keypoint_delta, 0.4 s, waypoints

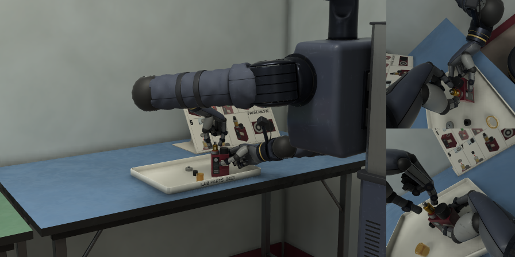R 89 481 1745, -90 43 -2, -2 0 100, 23, tips 16 27 124, 24 65 126, 6 66 125, -10 43 56, -22 42 51. L 64 418 1743, 0 100 0, -87 0 -49, 12, tips 15 -28 124, 15 -66 125, 7 -43 74, -10 -40 66, -22 -39 60. Base. Camera 532, 0 21 98, 100 2 0

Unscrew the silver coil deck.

R500500500500501514501501484t504531488i497481493m499488495r500499500l501499501 L500501500502500522500500476t500500500i500500500m500500500r500500500l500500500 B500500500
